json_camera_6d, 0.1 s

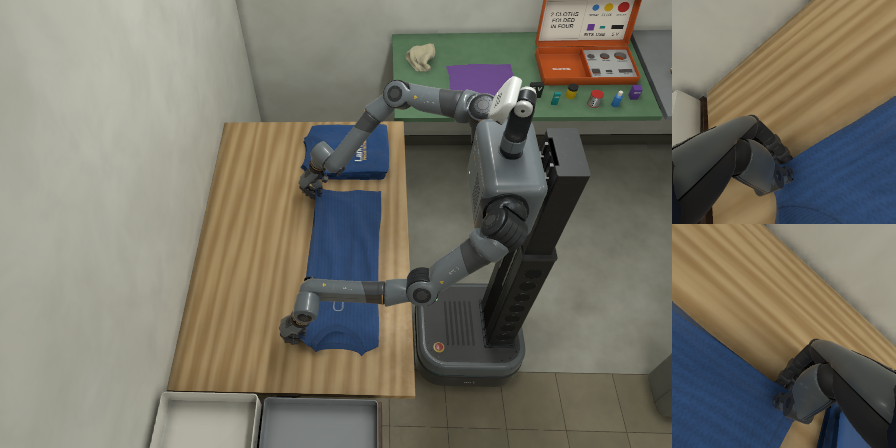R -78 -115 2205, 35 55 76, -94 19 30, 6, tips 17 35 123, 24 56 126, 6 58 125, -13 58 122. L -118 362 1865, 35 54 76, 94 -19 -30, 1, tips 16 -39 123, 24 -56 126, 6 -58 124, -14 -59 123. Base. Camera 1758, -5 -58 -81
{"right": {"position": [-0.078, -0.115, 2.205], "rotation": [-0.018, 0.813, -0.582, -0.936, 0.192, 0.296], "gripper": 0.006, "thumb": [0.017, 0.035, 0.123], "index": [0.024, 0.056, 0.126], "middle": [0.006, 0.058, 0.125], "ring": [-0.013, 0.058, 0.122]}, "left": {"position": [-0.118, 0.362, 1.865], "rotation": [0.013, -0.818, 0.575, 0.935, -0.193, -0.296], "gripper": 0.001, "thumb": [0.016, -0.039, 0.123], "index": [0.024, -0.056, 0.126], "middle": [0.006, -0.058, 0.124], "ring": [-0.014, -0.059, 0.123]}, "base": [0.000, 0.000, 0.000]}

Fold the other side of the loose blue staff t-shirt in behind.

{"right": {"position": [-0.078, -0.116, 2.204], "rotation": [-0.017, 0.814, -0.581, -0.936, 0.192, 0.296], "gripper": 0.051, "thumb": [0.016, 0.011, 0.123], "index": [0.026, 0.079, 0.125], "middle": [0.006, 0.081, 0.125], "ring": [-0.015, 0.079, 0.122]}, "left": {"position": [-0.118, 0.362, 1.865], "rotation": [0.013, -0.818, 0.575, 0.935, -0.193, -0.296], "gripper": 0.044, "thumb": [0.017, -0.014, 0.124], "index": [0.026, -0.076, 0.125], "middle": [0.006, -0.074, 0.125], "ring": [-0.015, -0.075, 0.121]}, "base": [0.000, 0.000, 0.000]}
